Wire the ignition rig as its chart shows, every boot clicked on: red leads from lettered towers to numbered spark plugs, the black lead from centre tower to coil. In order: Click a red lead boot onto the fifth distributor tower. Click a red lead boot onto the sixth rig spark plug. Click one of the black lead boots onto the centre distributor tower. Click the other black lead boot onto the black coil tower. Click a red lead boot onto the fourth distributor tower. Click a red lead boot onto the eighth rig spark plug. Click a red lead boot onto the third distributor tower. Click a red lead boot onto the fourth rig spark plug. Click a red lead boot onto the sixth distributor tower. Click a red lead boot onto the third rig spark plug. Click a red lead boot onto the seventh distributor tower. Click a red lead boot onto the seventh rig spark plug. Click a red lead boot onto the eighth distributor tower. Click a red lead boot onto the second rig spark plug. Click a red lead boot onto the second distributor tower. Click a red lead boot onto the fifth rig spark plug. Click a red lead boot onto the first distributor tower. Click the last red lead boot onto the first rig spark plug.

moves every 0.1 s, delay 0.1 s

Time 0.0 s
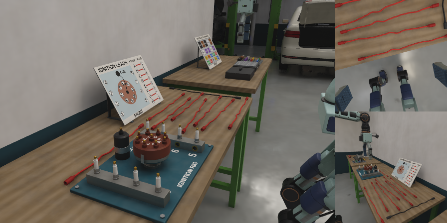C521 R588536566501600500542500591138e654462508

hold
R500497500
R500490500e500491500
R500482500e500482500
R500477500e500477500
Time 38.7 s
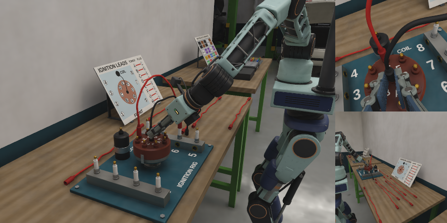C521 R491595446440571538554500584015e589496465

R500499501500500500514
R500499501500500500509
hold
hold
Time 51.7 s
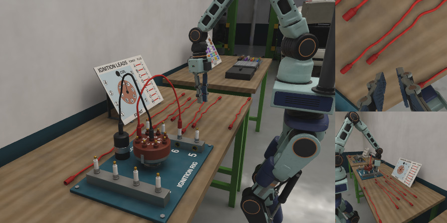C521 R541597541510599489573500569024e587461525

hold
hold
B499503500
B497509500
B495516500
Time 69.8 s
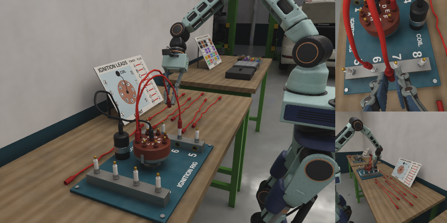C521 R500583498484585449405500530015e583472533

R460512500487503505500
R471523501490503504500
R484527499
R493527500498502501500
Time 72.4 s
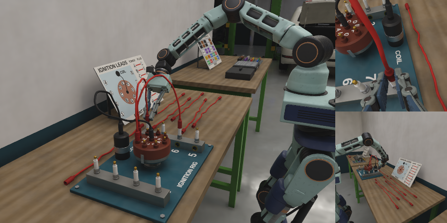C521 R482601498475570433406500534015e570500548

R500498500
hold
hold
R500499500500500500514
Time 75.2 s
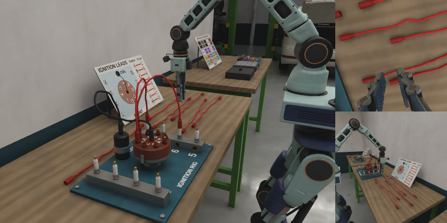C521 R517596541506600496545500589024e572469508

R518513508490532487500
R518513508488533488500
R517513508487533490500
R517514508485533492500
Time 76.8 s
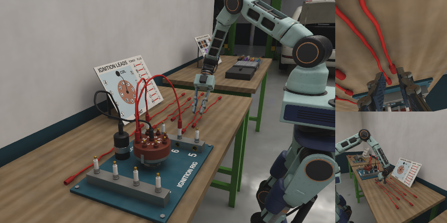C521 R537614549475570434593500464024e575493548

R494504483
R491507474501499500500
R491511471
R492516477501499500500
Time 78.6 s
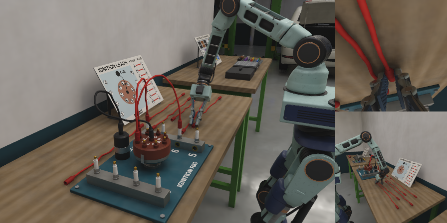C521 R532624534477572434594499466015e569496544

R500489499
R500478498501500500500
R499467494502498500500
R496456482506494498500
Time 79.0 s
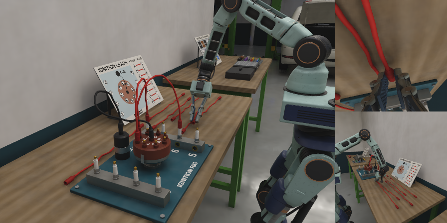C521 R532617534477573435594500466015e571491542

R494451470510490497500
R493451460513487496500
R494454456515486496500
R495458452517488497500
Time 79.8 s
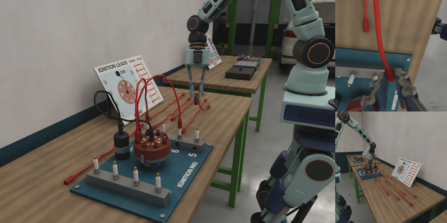C521 R530581498500597474600500499015e589456497

R497477451528481503500
R489481450527479505500
R482486450525478507500
R473493450523478509500
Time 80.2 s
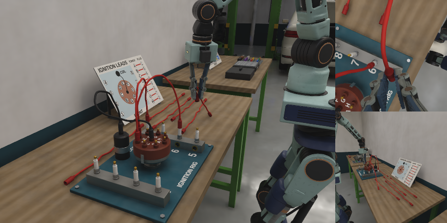C521 R526572477496599515596500529015e601452481

R467499452521478510500
R460504452519477511500e487520453
R457508454516478512500
R454511457513479512500
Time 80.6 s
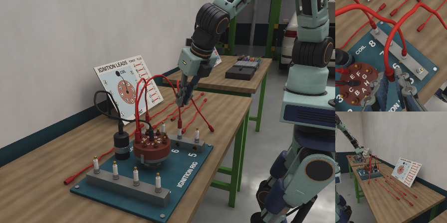C521 R511572456473588539581499559015e596458463

R452515459511480512500
R454520463509481512500
R459524467507483511500
R473525479505489507500
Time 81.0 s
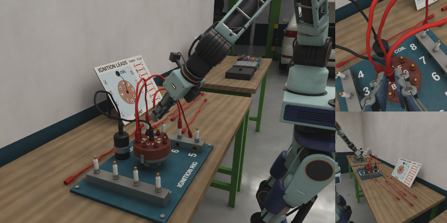C521 R491579439448575541561500579015e590470445

R486526490502494504500
R494520499501497502500
R499513502
R500506502
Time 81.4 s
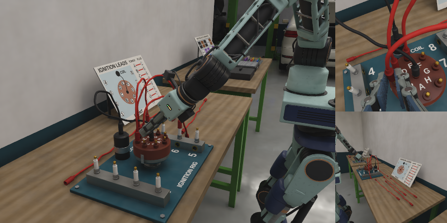C521 R486588434440570539554500584015e587480436

hold
hold
hold
hold
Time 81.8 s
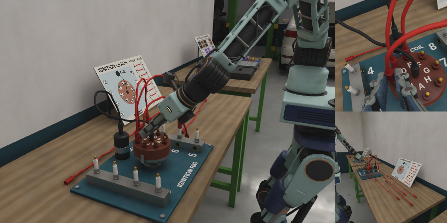C521 R486589434441571539554500584015e587480435

hold
R500505501
R500510501
R499512501
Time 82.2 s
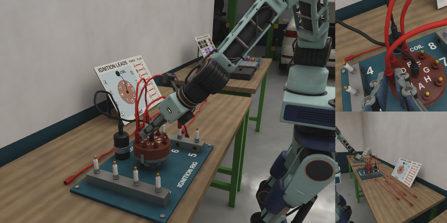C521 R486589435441571539554500584015e586481435

R500512500
R500512501
R500513500
R500513500
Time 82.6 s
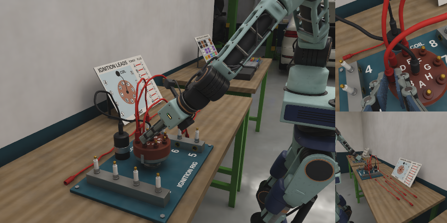C521 R486594435440570539555500584015e586484433

R500513500
hold
hold
R499507501
R499504501
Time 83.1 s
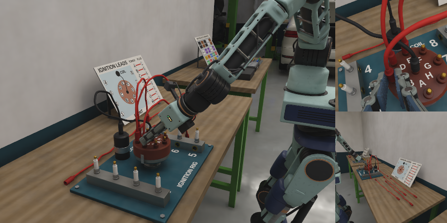C521 R486595435440569539555500584015e586485431

R499501501
R500499501
R500498501
hold
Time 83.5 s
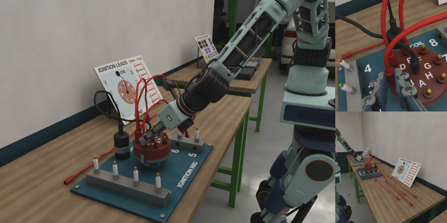C521 R486595435441570539554500584015e586484432

hold
R500498501500500500514
R500498501500500500510
hold
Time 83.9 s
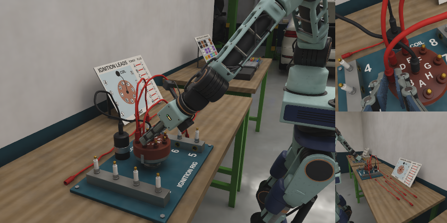C521 R486595435441571538554500584015e585484433

R500501499
R501500498
R504497497
R508492495
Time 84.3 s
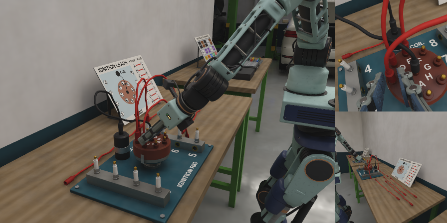C521 R486594435441571539554500584025e585483433

R512486493
R520479491499501499500
R530473492498503496500
R539469498495504492500
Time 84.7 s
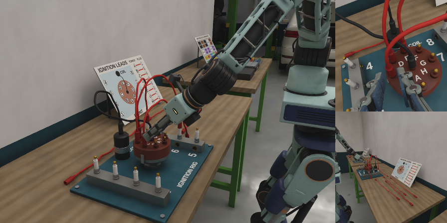C521 R491588432441571538555500584025e590478435

R547470509491506487500
R548476521488502482500
R543484528487492478500
R533493528489481479500
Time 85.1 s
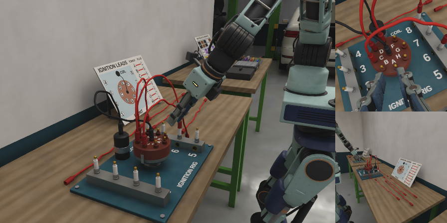C521 R510576435456584531559501581025e597462452

R521499525492472482500
R512504522495468484500
R507506521497466485500
R505506522499465487500
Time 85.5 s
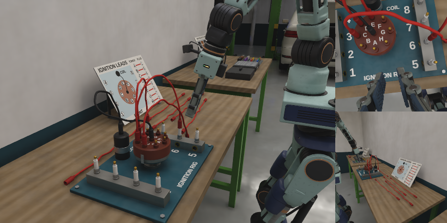C521 R521575445474596507525499597025e600453474

R505504523500465488500
R506503525502465488500
R506501529504464489500
R506501534504463491500
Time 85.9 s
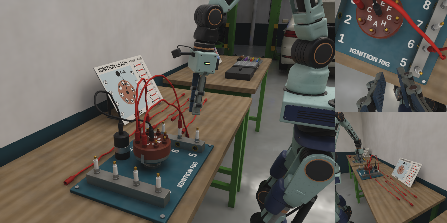C521 R523576455492600498474500596025e594454483

R506503539504464493500
R504510544503466497500
R501519550500469501500
R498529552495474504500
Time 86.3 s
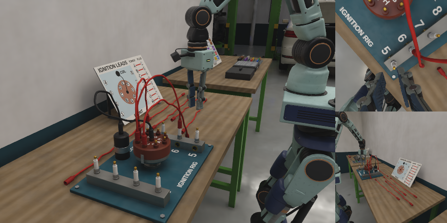C521 R525577469502600501433500574025e592455490

R495537551491480506500
R493541545489485506500
R492542538489489506500
R494534526492493505500
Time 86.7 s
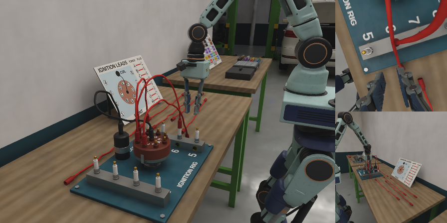C521 R524593492496599489410501544025e586459505

R497521513496497503500
R498509502499499502500
hold
R500500500
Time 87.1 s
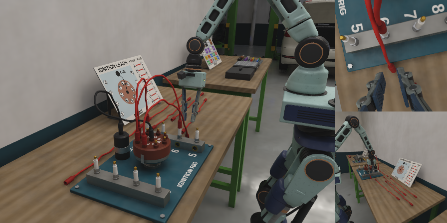C521 R522603499492598480407500538025e581465517

hold
hold
R501508503499498500500
R502517507497496501500
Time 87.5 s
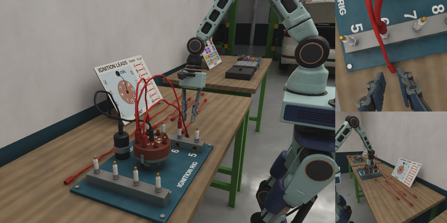C521 R522603499492598481407500538025e581465517

R501527509496495501500
R501531507496494501500
R499529499
R497521493499498501500
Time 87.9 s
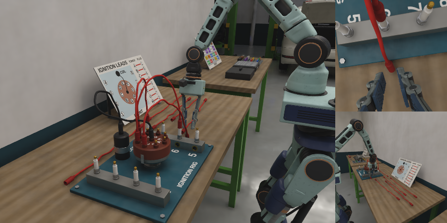C521 R523614502492597475405500531025e576473526

R498515491
R499509494
R500504497
hold
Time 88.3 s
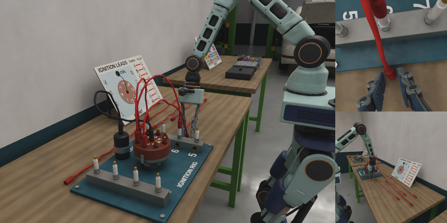C521 R522621499492596474404500529025e572478527

hold
R499500500500500500475
hold
R500500500
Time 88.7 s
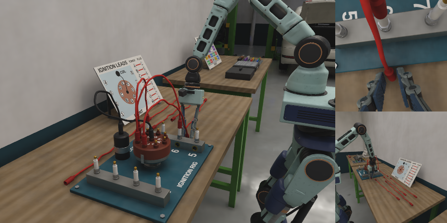C521 R522621499492596474404500529020e571478527

hold
hold
hold
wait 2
R500495500
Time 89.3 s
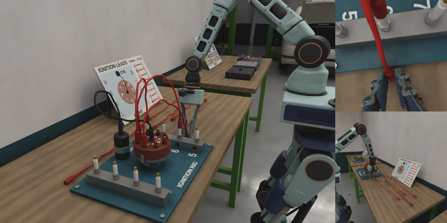C521 R522621499492596474404500529015e571478527

R500488499
R502477498501501500500
R504466496501502499500
R510453490503506498500
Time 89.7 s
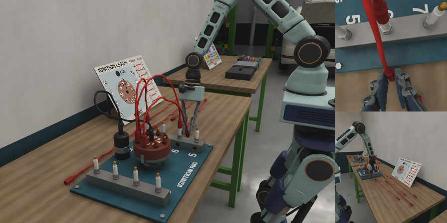C521 R522616499492596475405500530015e575474525

R517446482505512497500
R518447470507518497500
R516452460507524496500
R509461453506528495500
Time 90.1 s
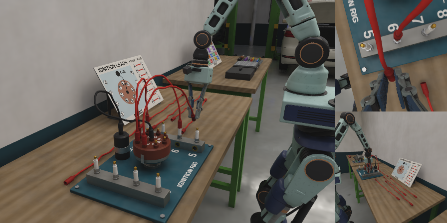C521 R528594491490598483411499546015e590457508

R503467448504531495500
R498474445503533495500
R495478443501534496500
R490481441500534499500
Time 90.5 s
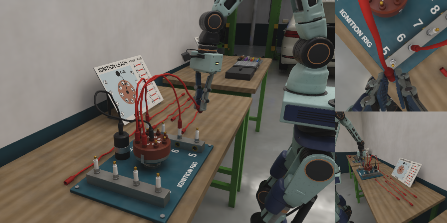C521 R530579470492600495440500580015e599451491

R487483442499533501500
R482486443498533504500
R477488444498532508500
R471491446499529513500
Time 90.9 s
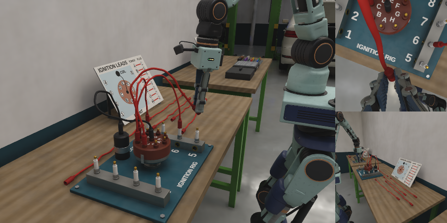C521 R524572445490599499486499599015e596454480

R465494450501527518500
R459498455503524522500
R453502461506520525500
R446505467508517528500
